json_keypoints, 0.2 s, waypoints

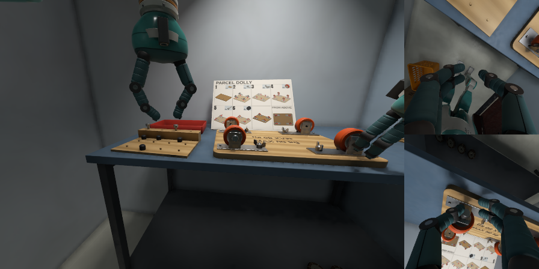R 518 -327 57, 47 3 -88, -41 89 -20, 24, tips 0 -21 145, 12 20 146, -12 20 146. L 441 113 137, 1 0 -100, 47 -88 0, 24, tips 0 21 146, 12 -20 146, -12 -20 146. Base. Camera 190 12 158, 96 12 -25, 13 -99 0
{"right": {"points": [461.1, -329.9, 162.8, 526.9, -346.5, 61.5, 508.6, -307.3, 52.8], "thumb": [0.0, -21.1, 145.2], "index": [11.5, 19.8, 146.4], "middle": [-11.5, 20.4, 146.5]}, "left": {"points": [439.6, 113.3, 256.8, 451.1, 93.8, 136.8, 430.4, 133.0, 136.7], "thumb": [0.0, 21.4, 145.8], "index": [11.5, -20.1, 146.5], "middle": [-11.5, -20.0, 146.2]}, "base": [0.0, 0.0, 0.000]}

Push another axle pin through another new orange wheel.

{"right": {"points": [465.4, -316.5, 160.9, 531.2, -332.7, 59.4, 512.9, -293.7, 50.8], "thumb": [0.0, -21.7, 145.2], "index": [11.5, 19.9, 146.4], "middle": [-11.5, 21.0, 146.3]}, "left": {"points": [440.0, 113.6, 256.8, 451.5, 94.1, 136.9, 430.7, 133.3, 136.7], "thumb": [0.0, 21.9, 145.2], "index": [11.5, -20.7, 146.6], "middle": [-11.5, -20.1, 146.3]}, "base": [-0.1, 0.0, 0.000]}
